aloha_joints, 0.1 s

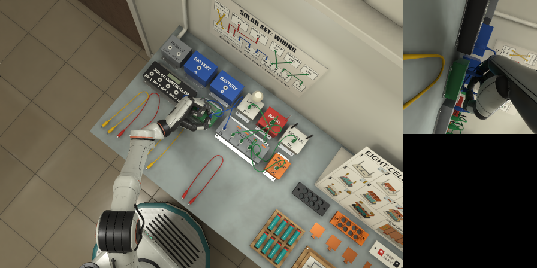R joints -44 34 108 91 -69 -93, 681 262 62, 59 -73 -36, 79 61 5, 0, tips 24 52 155, 27 77 157, 9 64 89, -14 61 79, -31 59 72. Torso joints 431. Base. Camera 441 90 1404, 12 11 -99, 72 -70 1
[-0.772, 0.598, 1.884, 1.583, -1.196, -1.620, 0.00, 0.024, 0.052, 0.155, 0.027, 0.077, 0.157, 0.009, 0.064, 0.089, -0.014, 0.061, 0.079, -0.031, 0.059, 0.072, 0.431, 0.000, 0.000, 0.000]

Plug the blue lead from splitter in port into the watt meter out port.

[-0.772, 0.601, 1.884, 1.581, -1.197, -1.618, 0.00, 0.026, 0.065, 0.149, 0.028, 0.065, 0.151, 0.009, 0.064, 0.089, -0.014, 0.061, 0.079, -0.030, 0.059, 0.072, 0.431, 0.000, 0.000, 0.000]
